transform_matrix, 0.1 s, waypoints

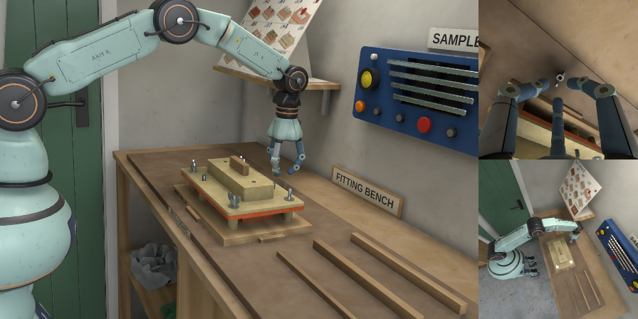R 635 -8 80, -1 0 -100, 14 -99 0, 32, tips 0 -24 146, 21 12 146, -21 11 147. Base. Camera -24 -1071 475, 43 86 -29, 90 -43 6
matrix: 0.991 0.137 -0.006 0.635 0.137 -0.991 0.004 -0.008 -0.005 -0.005 -1.000 0.080; gripper: 0.032; thumb: 0.000 -0.024 0.146; index: 0.021 0.012 0.146; middle: -0.021 0.011 0.147
base: 0.000 0.000 0.000

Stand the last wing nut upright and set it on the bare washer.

matrix: 0.992 0.125 -0.004 0.636 0.125 -0.992 0.004 -0.011 -0.003 -0.005 -1.000 0.079; gripper: 0.035; thumb: 0.000 -0.026 0.146; index: 0.021 0.013 0.146; middle: -0.022 0.013 0.147
